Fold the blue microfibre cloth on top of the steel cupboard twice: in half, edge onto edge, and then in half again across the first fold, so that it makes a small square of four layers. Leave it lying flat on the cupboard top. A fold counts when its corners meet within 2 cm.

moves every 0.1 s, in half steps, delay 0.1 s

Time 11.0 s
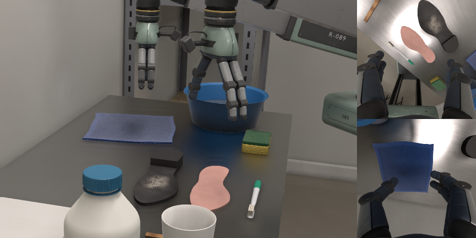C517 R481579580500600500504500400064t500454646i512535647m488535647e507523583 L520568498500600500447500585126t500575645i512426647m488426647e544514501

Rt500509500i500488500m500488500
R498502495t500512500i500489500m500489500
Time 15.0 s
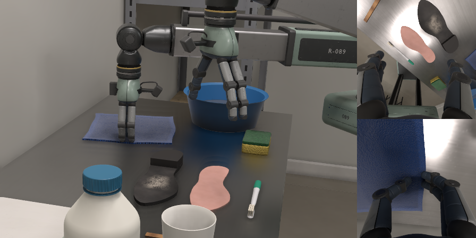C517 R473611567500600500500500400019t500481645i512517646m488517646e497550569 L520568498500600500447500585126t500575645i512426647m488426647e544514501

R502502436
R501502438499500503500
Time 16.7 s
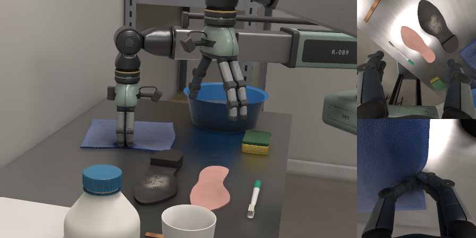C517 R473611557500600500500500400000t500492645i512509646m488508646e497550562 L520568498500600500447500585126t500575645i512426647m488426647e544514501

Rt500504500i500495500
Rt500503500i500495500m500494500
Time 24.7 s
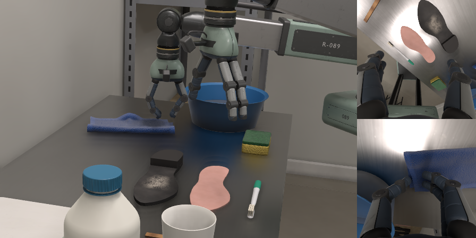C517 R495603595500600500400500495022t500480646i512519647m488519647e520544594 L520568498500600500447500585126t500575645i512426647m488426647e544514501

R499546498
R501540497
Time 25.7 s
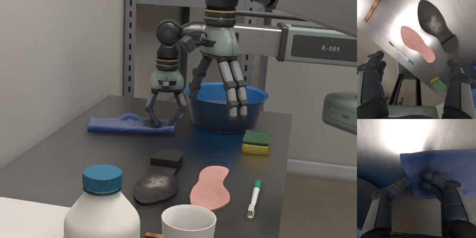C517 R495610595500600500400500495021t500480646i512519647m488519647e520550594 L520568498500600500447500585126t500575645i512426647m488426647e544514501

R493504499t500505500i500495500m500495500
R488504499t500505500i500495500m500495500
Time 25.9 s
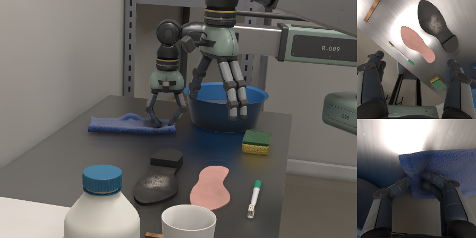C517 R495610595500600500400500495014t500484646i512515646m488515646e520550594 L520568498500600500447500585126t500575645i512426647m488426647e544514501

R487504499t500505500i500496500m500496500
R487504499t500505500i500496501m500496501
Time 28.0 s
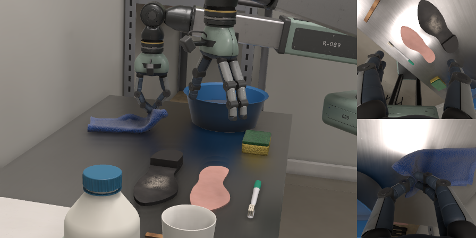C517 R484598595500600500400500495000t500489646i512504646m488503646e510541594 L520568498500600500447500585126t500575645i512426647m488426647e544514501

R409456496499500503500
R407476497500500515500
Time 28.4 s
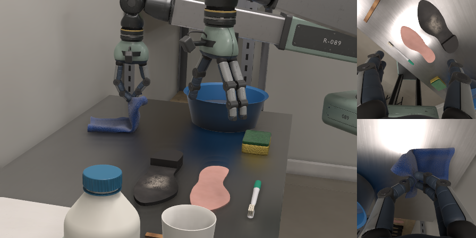C517 R468592594495600500400495495000t500489646i512504646m488503646e496534594 L520568498500600500447500585126t500575645i512426647m488426647e544514501

R420540498501500537500
R433556497500500530500
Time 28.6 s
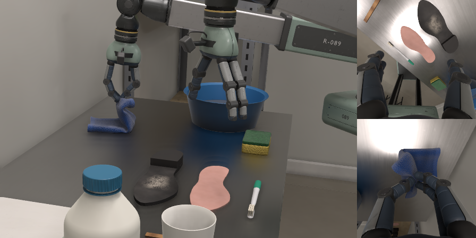C517 R462594594487599500401487495000t500489646i512504646m488503646e495535594 L520568498500600500447500585126t500575645i512426647m488426647e544514501

R446562497500500524500
R466546497
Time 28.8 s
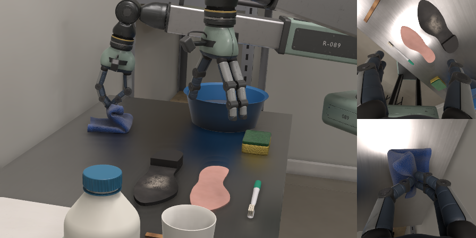C517 R456598594479598500402479495000t500489646i512504646m488504646e494539593 L520568498500600500447500585126t500575645i512426647m488426647e544514501

R484528498500500509500
hold
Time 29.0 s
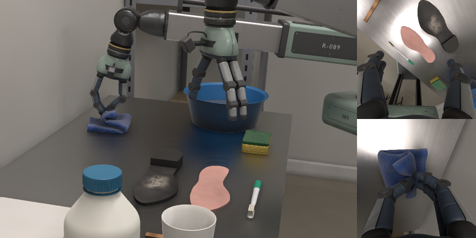C517 R453603594475597500403475495000t500489646i512504646m488504646e494545593 L520568498500600500447500585126t500575645i512426647m488426647e544514501

hold
hold
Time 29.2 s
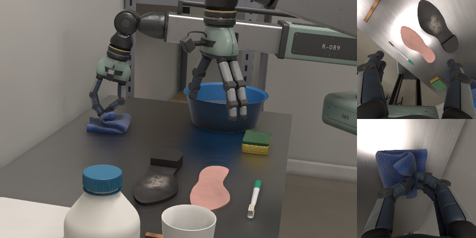C517 R453603594474597500403474496000t500489646i512504646m488504646e494546593 L520568498500600500447500585126t500575645i512426647m488426647e544514501

hold
Rt500521489i500486492m500485492
Rt500507495i500500497m500500497
Rt500491499i500515500m500516500
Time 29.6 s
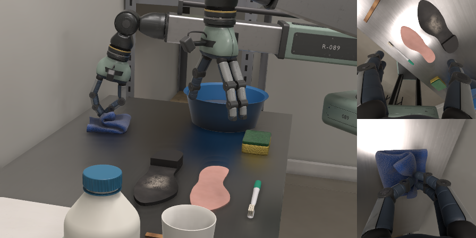C517 R453603594474597500403474496000t500489645i512504646m488504646e494546593 L520568498500600500447500585126t500575645i512426647m488426647e544514501

Rt500484500i500519500m500518500
Rt500483501i500520501m500520501
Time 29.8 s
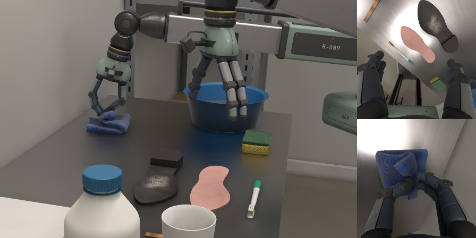C517 R453603594474597500403474496009t500486644i512511646m488512646e494546593 L520568498500600500447500585126t500575645i512426647m488426647e544514501

Rt500491501i500511501m500511501
Ri500504500m500505500
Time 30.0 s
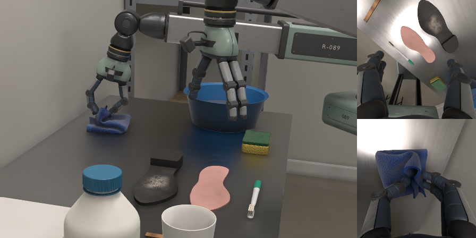C517 R453603594474597500403474496032t500474645i512524646m488523646e494546593 L520568498500600500447500585126t500575645i512426647m488426647e544514501

hold
R499490498501500502500
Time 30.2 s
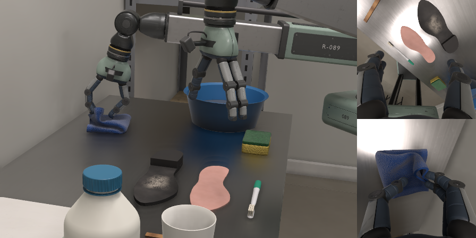C517 R453603594474597500403474496035t500473645i512525646m488525646e494546593 L520568498500600500447500585126t500575645i512426647m488426647e544514501

R499480498t500501500
R498468496500500504500
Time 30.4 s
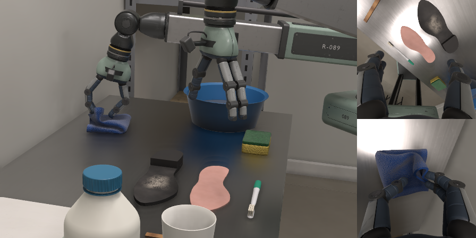C517 R453603594474597500404474495035t500473645i512525646m488525646e494546593 L520568498500600500447500585126t500575645i512426647m488426647e544514501

R498462496
R498452496
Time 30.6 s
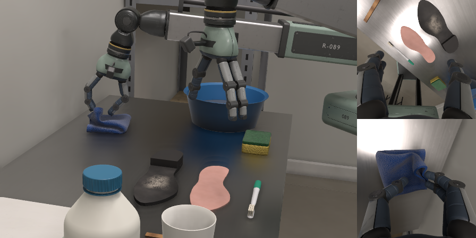C517 R453601594473596500404473495034t500474645i512525646m488526646e494544593 L520568498500600500447500585126t500575645i512426647m488426647e544514501

R501440493499500503500
R509430490500500500500
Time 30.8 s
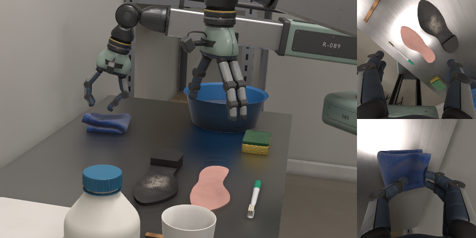C517 R453596593472596500404472496034t500474645i512525646m488526646e495540593 L520568498500600500447500585126t500575645i512426647m488426647e544514501

R520424487500500496500
R525436487
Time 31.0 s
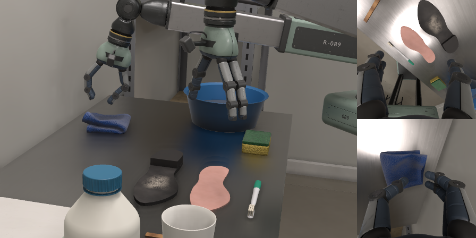C517 R454590592473596500404473496034t500474645i512525646m488526646e495535592 L520568498500600500447500585126t500575645i512426647m488426647e544514501

R519458489500500496500
hold
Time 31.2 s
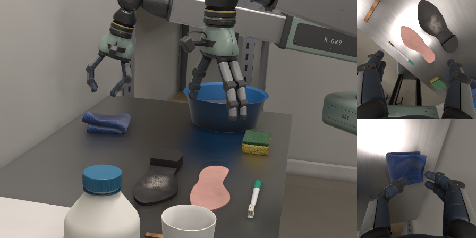C517 R455586591474597500404474495034t500474645i512525646m488526646e496531591 L520568498500600500447500585126t500575645i512426647m488426647e544514501

hold
hold
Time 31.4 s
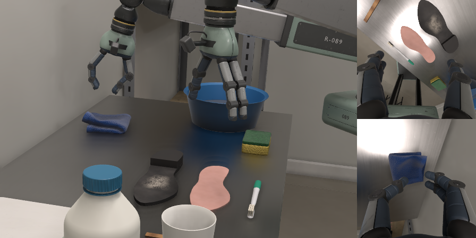C517 R456586591475597500403475495034t500474645i512525646m488526646e496530591 L520568498500600500447500585126t500575645i512426647m488426647e544514501

hold
R504522485500500496500t500487500i500512500m500512500
R509548470499500494500t500486500i500514500m500513500
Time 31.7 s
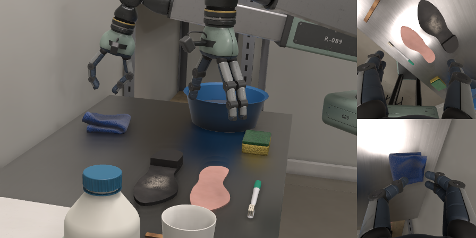C517 R456586591475597500403475495034t500474645i512525646m488526646e496530591 L520568498500600500447500585126t500575645i512426647m488426647e544514501

R511582460498500490500m500511500
R509598461499500492500
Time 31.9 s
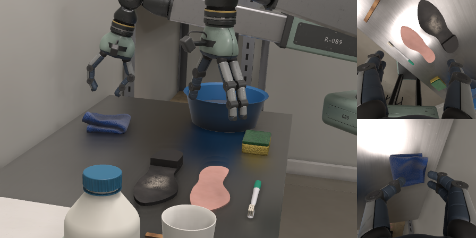C517 R456590589477597500403477496055t500463646i512536646m488535646e496535589 L520568498500600500447500585126t500575645i512426647m488426647e544514501

R508592473499500492500
R504576485
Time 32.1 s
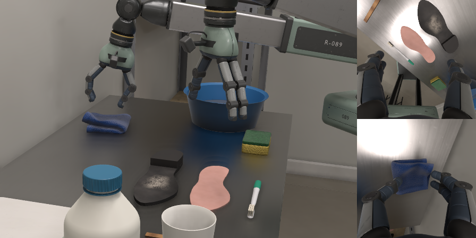C517 R457598586479598499402479496061t500461645i512538646m488538646e495542587 L520568498500600500447500585126t500575645i512426647m488426647e544514501

R502558495
R501546497
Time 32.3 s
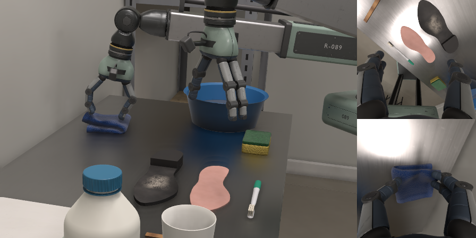C517 R457603585480598499402480496061t500460645i512539646m488538646e495544586 L520568498500600500447500585126t500575645i512426647m488426647e544514501

R501530497
R502516499
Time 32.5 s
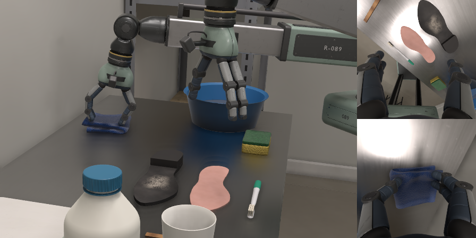C517 R457607585481598499402481496061t500461645i512539646m488539646e494549586 L520568498500600500447500585126t500575645i512426647m488426647e544514501

hold
R499508498500500500500t500498500
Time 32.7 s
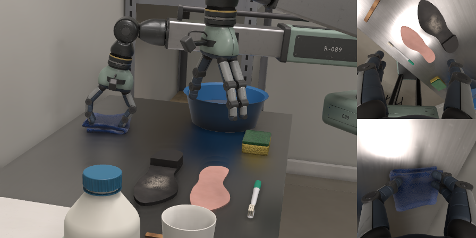C517 R458608585481598499402481496060t500462645i512539646m488539646e494549586 L520568498500600500447500585126t500575645i512426647m488426647e544514501

Rt500497501
hold
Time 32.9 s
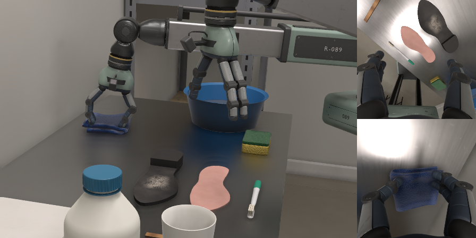C517 R458608585481598499402481496060t500462645i512539646m488539646e494549586 L520568498500600500447500585126t500575645i512426647m488426647e544514501

R499504498t500496501
R499494498t500496501
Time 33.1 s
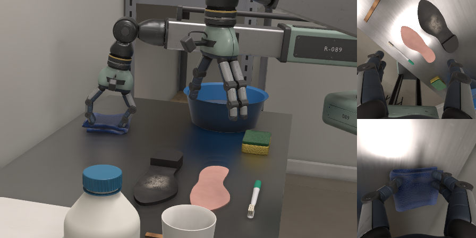C517 R458608585482598499402482496060t500462645i512539646m488539646e494549586 L520568498500600500447500585126t500575645i512426647m488426647e544514501

R502480499
R502456499500500504500t500496501
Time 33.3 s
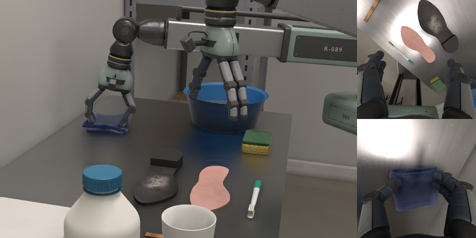C517 R458608585482598499402482496061t500461645i512539646m488539646e493549586 L520568498500600500447500585126t500575645i512426647m488426647e544514501

R503432503
R509406516501500502500
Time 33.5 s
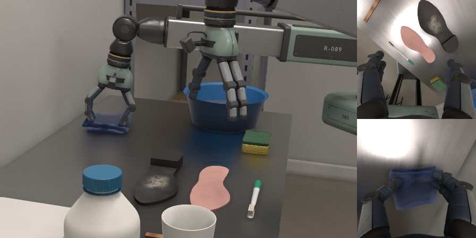C517 R457606584482598499402482496063t500459646i512539646m488539646e494547586 L520568498500600500447500585126t500575645i512426647m488426647e544514501

R514390533502500499500t500501500
R522382549503500497500t500502499
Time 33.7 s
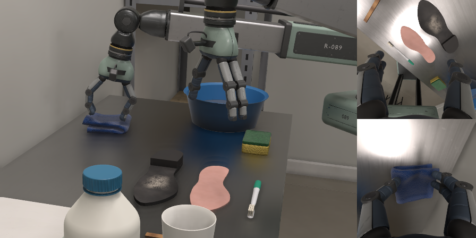C517 R458598586481598499402481495064t500458646i512539646m488539646e495538587 L520568498500600500447500585126t500575645i512426647m488426647e544514501

R525384561
R527398560503500497500
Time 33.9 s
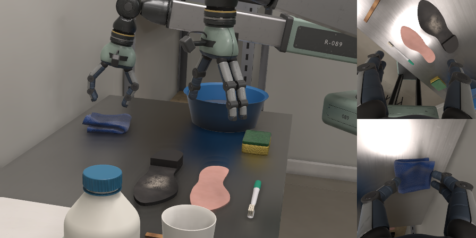C517 R459591588481598500402481495063t500458646i512539646m488539646e495534589 L520568498500600500447500585126t500575645i512426647m488426647e544514501

R524416555501500497500
R516444537501500497500
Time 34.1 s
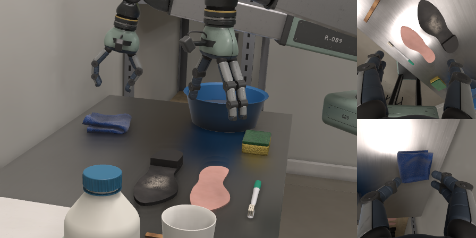C517 R462581595482598500402482495062t500460645i512539646m488539646e497524595 L520568498500600500447500585126t500575645i512426647m488426647e544514501

R509468520
hold
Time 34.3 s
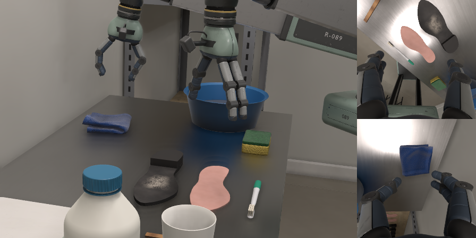C517 R463576598483598500402483495062t500460645i512539646m488539646e498521597 L520568498500600500447500585126t500575645i512426647m488426647e544514501

hold
R502496499
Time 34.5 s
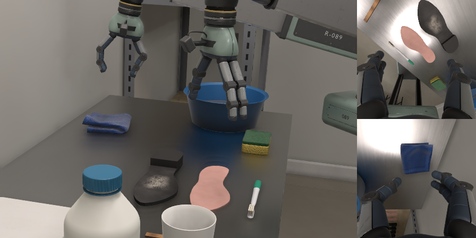C517 R463576598483599500402483495062t500460645i512539646m488539646e498521597 L520568498500600500447500585126t500575645i512426647m488426647e544514501

hold
hold
hold
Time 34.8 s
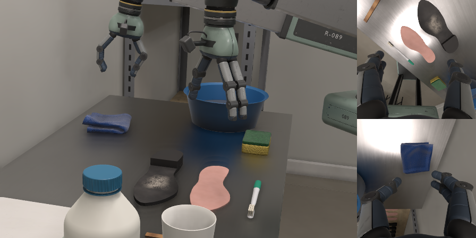C517 R463575598483599501402483495062t500460645i512539646m488539646e498521597 L520568498500600500447500585126t500575645i512426647m488426647e544514501

hold
R501498497
